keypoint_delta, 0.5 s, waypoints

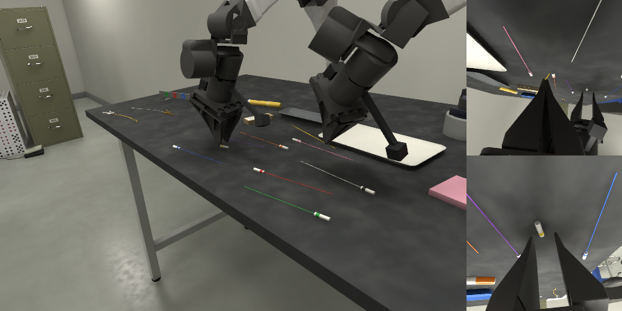R -44 268 695, -33 91 26, -63 -1 -78, 24. L 165 238 578, -29 72 64, -92 -1 -40, 0. Camera 1142, -3 41 91, 100 8 0

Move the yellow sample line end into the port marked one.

R525474531483498492496499483 L488495534501500503501500502
